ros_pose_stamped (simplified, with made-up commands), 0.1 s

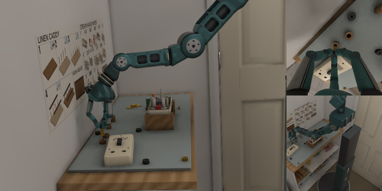R 654 160 85, 9 11 -99, -94 -33 -12, 8, tips 0 -13 151, 9 5 151, -12 7 151. Base. Camera 309 1444 527, 13 -96 -25, -99 -12 -8
pose: {position: {x: 0.6538, y: 0.1603, z: 0.0854}, orientation: {x: -0.816, y: 0.573, z: -0.006, w: 0.069}}
gripper: {position: 0.0077}
thumb: {thumb_x: 0.0000, thumb_y: -0.0129, thumb_z: 0.1511}
index: {index_x: 0.0089, index_y: 0.0051, index_z: 0.1514}
middle: {middle_x: -0.0116, middle_y: 0.0067, middle_z: 0.1515}
base: {forward: 0.0000, left: 0.0000, turn_left: 0.000}

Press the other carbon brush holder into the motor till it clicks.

pose: {position: {x: 0.6363, y: 0.1388, z: 0.1013}, orientation: {x: -0.816, y: 0.573, z: -0.006, w: 0.069}}
gripper: {position: 0.0057}
thumb: {thumb_x: 0.0000, thumb_y: 0.0047, thumb_z: 0.1411}
index: {index_x: -0.0138, index_y: -0.0077, index_z: 0.1347}
middle: {middle_x: 0.0115, middle_y: -0.0063, middle_z: 0.1355}
